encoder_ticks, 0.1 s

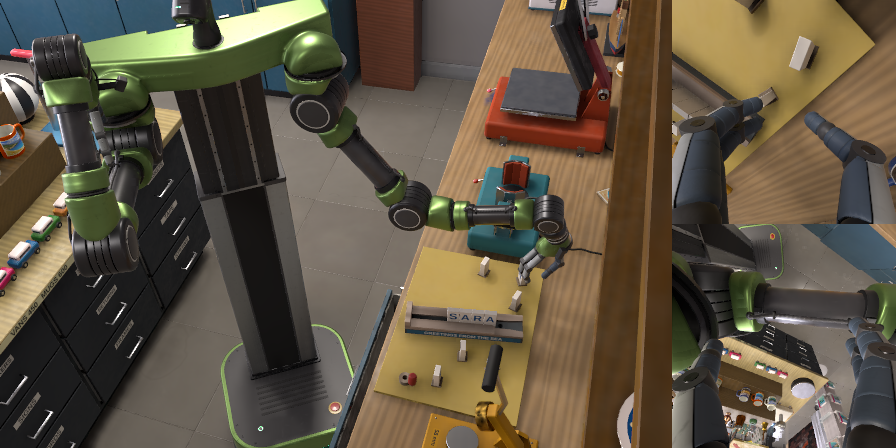R joints 8 91 122 5 107 -5, 229 -249 1618, 0 0 -100, 100 0 0, 126, tips 0 -75 146, 12 74 147, -12 74 147. L joints 61 29 72 -13 -82 -150, 348 707 970, -2 -30 -95, -3 95 -30, 43, tips 0 30 145, 12 -30 147, -12 -30 147. Torso joints 749. Base. Camera 1437 -14 2437, -70 12 -70, 26 96 -8
2141,3082,3441,2110,3264,1994,126,0,-75,146,12,74,147,-12,74,147,2739,2373,2868,1906,1118,338,43,0,30,145,12,-30,147,-12,-30,147,749,0,0,2048

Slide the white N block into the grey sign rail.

2139,3081,3440,2109,3266,1996,126,0,-75,146,12,74,147,-12,74,147,2782,2345,2902,1947,1109,145,44,0,30,145,12,-30,146,-12,-30,147,749,0,0,2048
